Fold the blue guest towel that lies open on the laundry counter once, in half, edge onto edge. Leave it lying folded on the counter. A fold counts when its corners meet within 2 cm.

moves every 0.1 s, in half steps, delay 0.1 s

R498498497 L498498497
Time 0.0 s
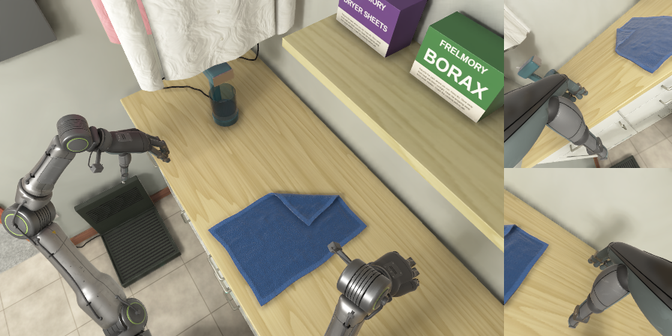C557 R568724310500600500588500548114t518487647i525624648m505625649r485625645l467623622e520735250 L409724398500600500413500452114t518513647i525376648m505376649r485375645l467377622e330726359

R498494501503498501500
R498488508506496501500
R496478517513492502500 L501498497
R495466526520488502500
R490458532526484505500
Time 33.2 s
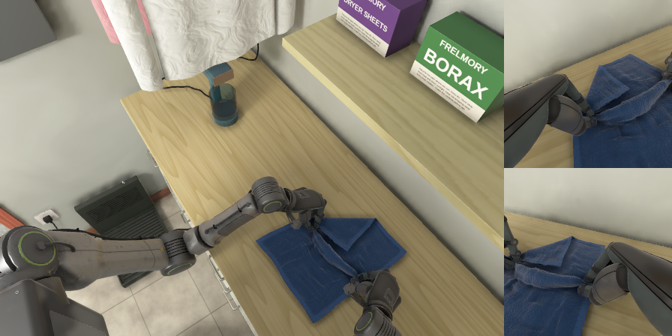C557 R565755319474587541583499556000t521540648i520559649m508552576r488549568l474549561e500739227 L537754360517596478417502444000t518458649i520439649m507448578r489452571l475452564e434743336

R474414476505500504500m500501499r499502499 L471414483491500494500i506529486m500499498r499499497
R466406472506498506500 L462406477489500493500m500499498
R461406468507498507500 L457404473487500494500m500499498r499498499l500499499
R457406465510498508500 L454406472484500493500i506529486m500499499r500498499
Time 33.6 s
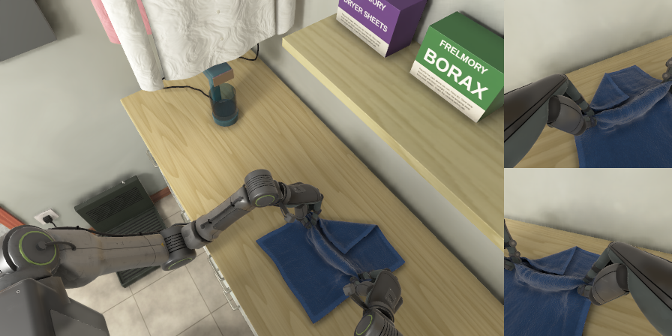C557 R561741315472586543583498556000t521540648i520559649m508554575r488551567l474550561e501738226 L532740358520594474418502443000t518458649i520439649m507447575r488451567l474451561e433741341

R456406464510500508500 L454406472484500493500
R459404464510498508500 L454404472483500492500
R464402468508498509500 L458402474484502493500t503467486
R470402474508498509500 L466404479486502492500
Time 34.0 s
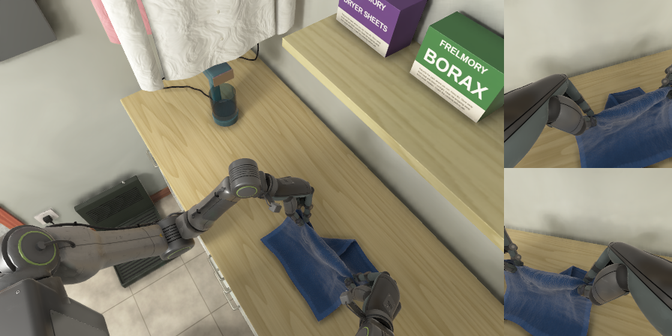C557 R554725310469582548583498556000t521540648i520559649m508554575r488551567l474550561e503738224 L525724353525591466418501443000t518458649i520440649m507446574r488449567l474450561e431737349

R479410482 L478410488490502495500
R490424487 L487424494493500497500
R496442493502498503500 L493444497
R498462497 L496462498497500499500
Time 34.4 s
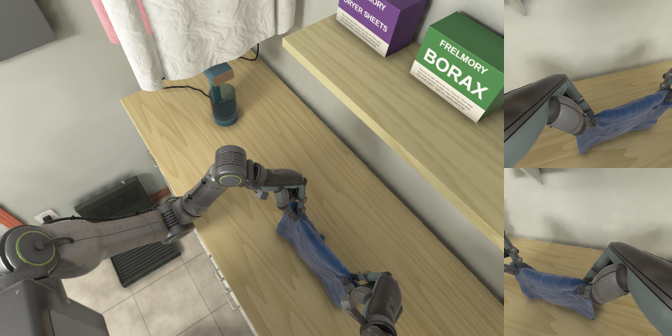C557 R551711308466580550583499556000t521540648i520559649m508554575r488551567l474550561e510733224 L521710351528588461418500443000t518458649i520440649m507446574r488449567l474450561e433731358

hold
R499490498
hold
hold
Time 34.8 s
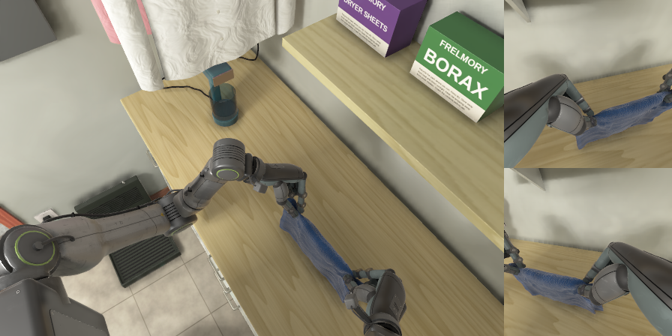C557 R551708307465579550582500557000t521540648i520559649m508554575r488551567l474550561e512731224 L521707351528587460418500443000t518458649i520440649m507446574r488449567l474450561e434729359

hold
hold
hold
hold
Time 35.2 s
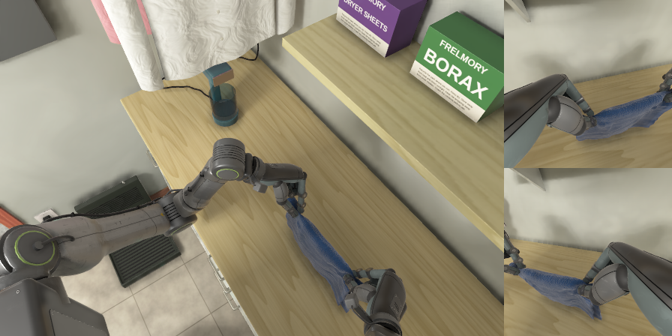C557 R551707308465579550582500557000t521540648i520559649m508554575r488551567l474550561e512731224 L521707351528587460418500443000t518458649i520440649m507446574r488449567l474450561e434729359

hold
hold
hold
hold
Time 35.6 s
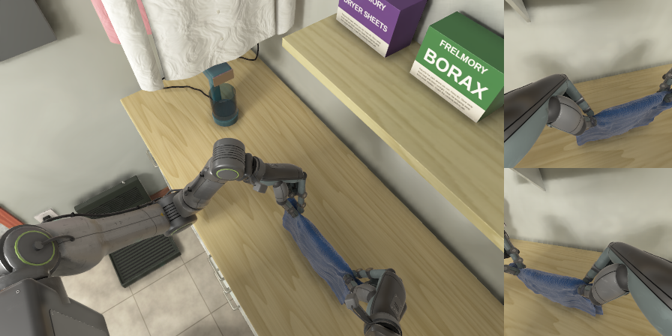C557 R551707308465579550582500557000t521540648i520559649m508554575r488551567l474550561e512731224 L521707351528587460418500443000t518458649i520440649m507446574r488449567l474450561e434729359

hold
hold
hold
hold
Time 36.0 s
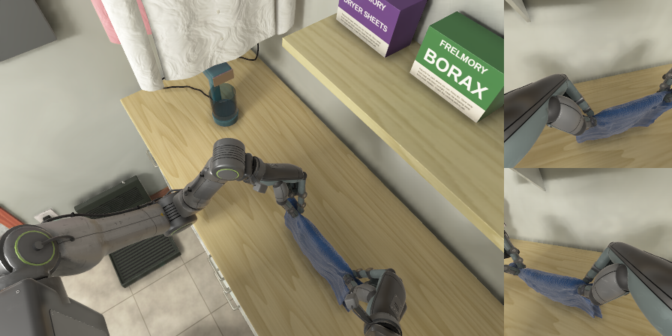C557 R551707308465579550582500557000t521540648i520559649m508554575r488551567l474550561e512731224 L521707351528587460418500443000t518458649i520440649m507446574r488449567l474450561e434729359

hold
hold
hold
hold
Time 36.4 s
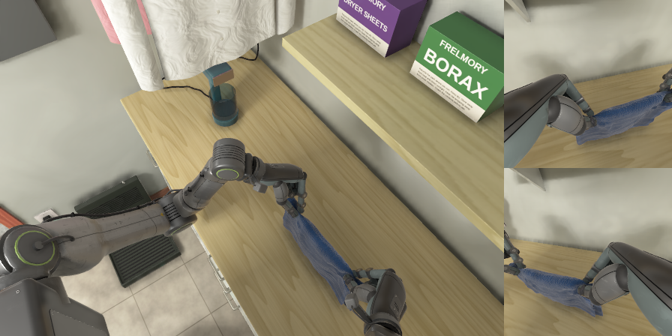C557 R551708308465579550582500557000t521540648i520559649m508554575r488551567l474550561e512731224 L521707351528587460418500443000t518458649i520440649m507446574r488449567l474450561e434729359

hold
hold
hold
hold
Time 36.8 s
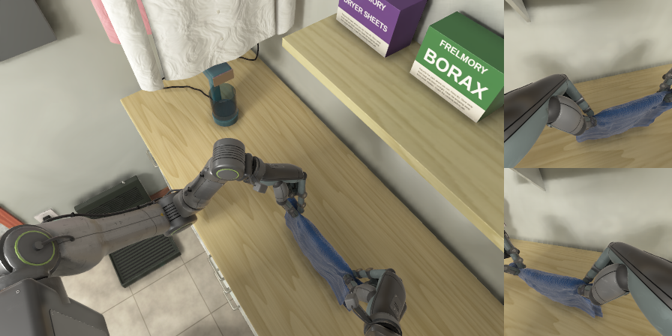C557 R551708308465579550582500557000t521540648i520559649m508554575r488551567l474550561e512731224 L521707351528587460418500443000t518458649i520440649m507446574r488449567l474450561e434729359

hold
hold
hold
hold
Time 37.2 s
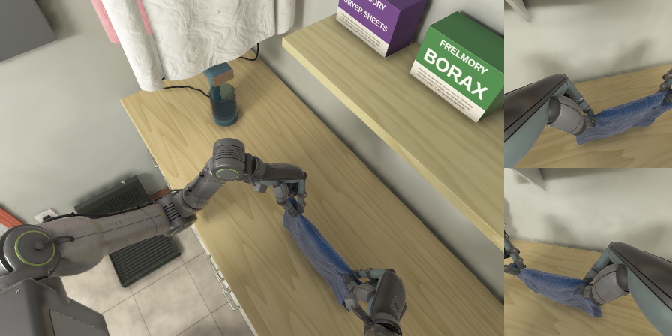C557 R551708308465579550582500557000t521540648i520559649m508554575r488551567l474550561e512731224 L521707351528587460418500443000t518458649i520440649m507446574r488449567l474450561e434729359

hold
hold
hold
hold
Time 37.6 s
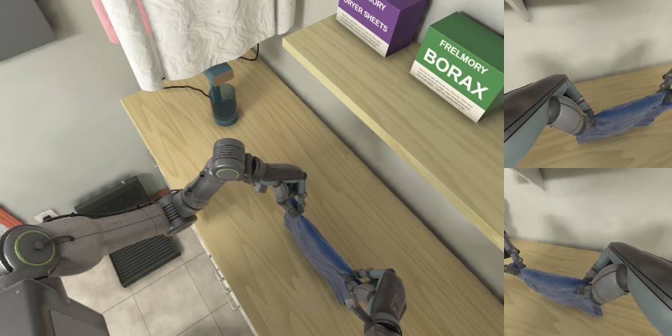C557 R551708308465579550582500557000t521540648i520559649m508554575r488551567l474550561e512731224 L521707351528587460418500443000t518458649i520440649m507446574r488449567l474450561e434729359

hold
R507502503 L509502504
R519508512 L519508512
R535522523499500498500 L537520522501500502500
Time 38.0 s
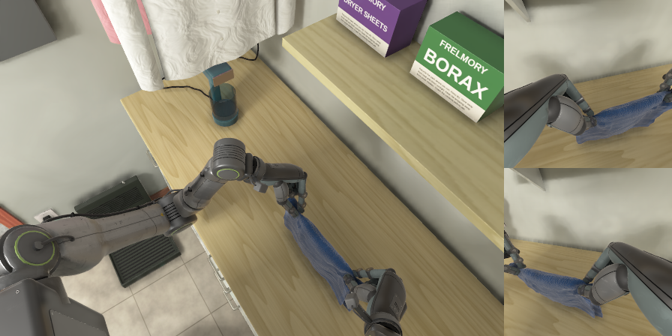C557 R552708308465579550582500557000t521540648i520559649m508554575r488551567l474550561e513731224 L523708352528587460418500443000t518458649i520440649m507446574r488449567l474450561e434729359

R549536533 L550534530504500502500
R558550540496502498500 L558550537505500504500
R560560540495502496500 L559560539508500505500
R560568540494502494500 L559566539510500505500
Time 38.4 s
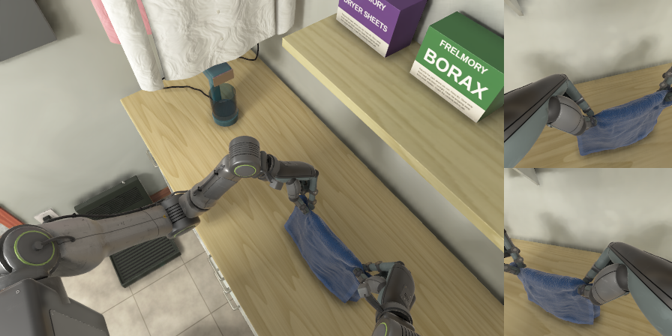C557 R561716315466580549582501557000t521540648i520559649m508554575r488551567l474550561e514729226 L532715358525589461418499443000t518458649i520440649m507446574r488449567l474450561e437729357

R558572540494500494500 L558570537512500504500
R555574539494500494500 L557574535513500506500
R554574537494502494500 L556576533513500506500
R554576537493502493500 L556576533511500507500
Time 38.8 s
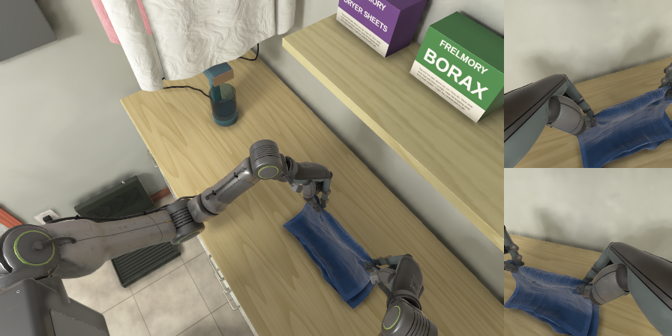C557 R571728321467583545582501557000t521540648i520559649m508554575r488551567l474550561e515727229 L542728364521592467417499444000t518458649i520440649m507446574r488449567l474450561e441729352

R554576537495502492500 L557576535513498506500
R555574539495502492500 L558574537512498504500
R558572540496502493500 L558572537512498504500
R558566540494502494500 L558566537510500505500
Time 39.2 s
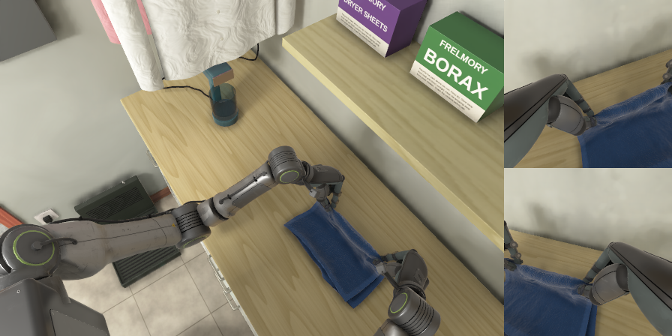C557 R581741328470586542582500557000t521540648i520559649m508554575r488551567l474550561e518722232 L552741371518595472417499444000t518458649i520440649m507446574r488449567l474450561e446728349

R557560538 L558560537509500504500
R553546536497502495500 L553546533508500502500
R546534528 L545534531
R534518521 L533518522504498500500
